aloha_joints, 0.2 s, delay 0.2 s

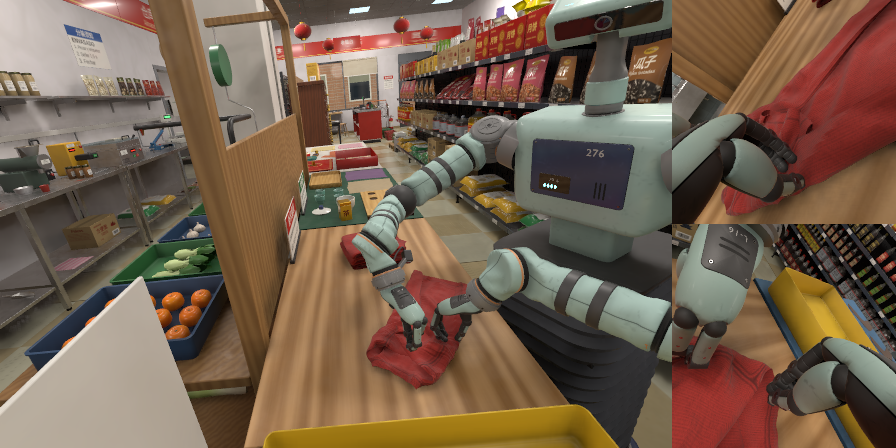R joints 64 28 -49 73 106 -80 -21, 531 -12 880, 0 -1 -100, 4 100 -1, 0, tips 12 36 104, 19 42 106, 3 43 105. L joints 57 35 -67 110 57 -73 60, 426 -13 843, 0 0 -100, -68 74 0, 12, tips 13 -27 104, 18 -52 106, 4 -52 105. Torso joints 255. Base. Camera 840 373 1333, -39 -84 -37, -89 45 -10
[0.996, 0.612, -1.170, 1.925, 0.999, -1.276, 1.040, 0.15, 0.013, -0.027, 0.104, 0.018, -0.052, 0.106, 0.004, -0.052, 0.105, 1.110, 0.482, -0.852, 1.277, 1.855, -1.398, -0.366, 0.00, 0.012, 0.036, 0.104, 0.019, 0.042, 0.106, 0.003, 0.043, 0.105, 0.255, 0.000, 0.000, 0.000]

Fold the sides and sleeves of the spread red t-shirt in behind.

[0.986, 0.605, -1.175, 1.913, 0.982, -1.263, 1.032, 0.15, 0.012, -0.027, 0.105, 0.018, -0.051, 0.106, 0.004, -0.052, 0.105, 1.075, 0.414, -0.879, 1.239, 1.771, -1.329, -0.393, 0.00, 0.013, 0.039, 0.103, 0.018, 0.039, 0.105, 0.003, 0.042, 0.104, 0.255, 0.000, 0.000, 0.000]
